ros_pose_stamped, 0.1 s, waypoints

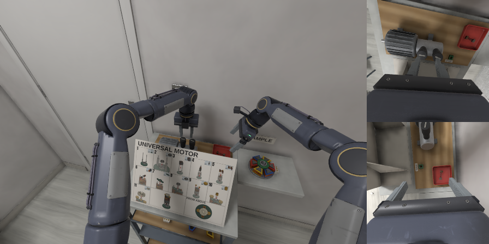R 605 -77 212, -1 42 -91, 100 1 -1, 110. L 607 148 193, 0 0 -100, 8 -100 0, 39. Base. Camera 57 21 748, 74 19 -64, 25 -97 0
right_pose: {position: {x: 0.6047, y: -0.0772, z: 0.2120}, orientation: {x: -0.689, y: -0.692, z: -0.149, w: 0.156}}
right_gripper: {position: 0.1096}
left_pose: {position: {x: 0.6074, y: 0.1480, z: 0.1934}, orientation: {x: 0.999, y: 0.041, z: -0.001, w: 0.001}}
left_gripper: {position: 0.0391}
base: {forward: 0.0000, left: 0.0000, turn_left: 0.000}

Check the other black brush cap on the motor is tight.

right_pose: {position: {x: 0.6047, y: -0.0780, z: 0.2119}, orientation: {x: -0.687, y: -0.693, z: -0.153, w: 0.159}}
left_pose: {position: {x: 0.6080, y: 0.1607, z: 0.1879}, orientation: {x: 0.995, y: 0.102, z: -0.002, w: 0.001}}
base: {forward: 0.0001, left: 0.0003, turn_left: 0.000}
